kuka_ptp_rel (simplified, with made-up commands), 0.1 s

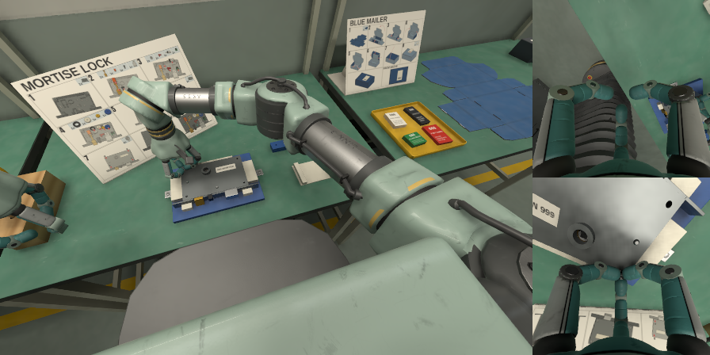R joints 82 -7 -89 63 -132 107 126, 523 110 40, 0 0 -100, 1 100 0, 5, tips 0 -10 132, 9 5 133, -9 5 132. L joints 98 71 -83 131 -121 122 21, 347 328 170, 0 0 -100, 100 4 0, 25, tips 0 21 132, 18 -10 133, -18 -10 133. Torso joints 313. Base. Camera 95 -18 537, 54 -17 -82, -29 -96 0

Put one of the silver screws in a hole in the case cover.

R: PTP_REL {A1 -0.05, A2 0.16, A3 -0.01, A4 0.27, A5 -0.04, A6 -0.02, A7 0.12}
R: GRIP(0.0)
L: GRIP(25.2)
